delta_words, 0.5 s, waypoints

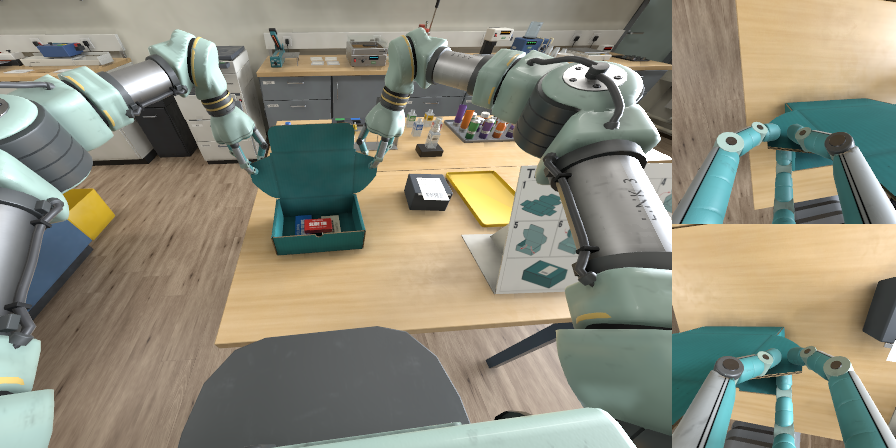R 97 322 553, -19 98 9, 87 21 -44, 11, tips 0 -12 147, 12 6 147, -13 7 146. L -216 322 523, 17 98 12, 80 -20 56, 11, tips 0 13 147, 12 -7 147, -12 -7 147. Base. Head -6 46. Camera 512, 0 72 69, 100 0 0

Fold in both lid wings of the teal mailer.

R right 0 close 11t500509497i489494496m509494496 L right 0 close 11t500490497i490506496m510506496
